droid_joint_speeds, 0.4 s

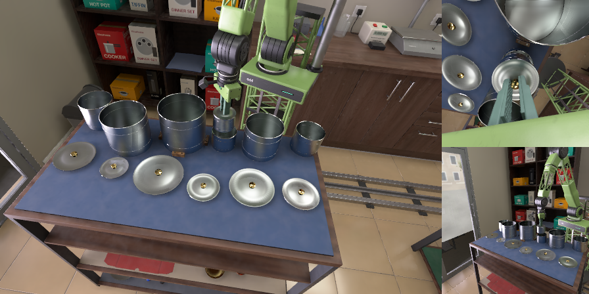R joints -1 26 135 0 19 35, 598 10 1077, 0 0 -100, -56 -83 0, 14. Torso joints 755. Base. Camera 1209 311 1610, -62 -31 -72, -50 86 6

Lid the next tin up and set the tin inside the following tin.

[-0.01, 0.10, 0.08, 0.01, -0.18, 0.00, 1.00, 0.000, 0.000, 0.000, 0.000]
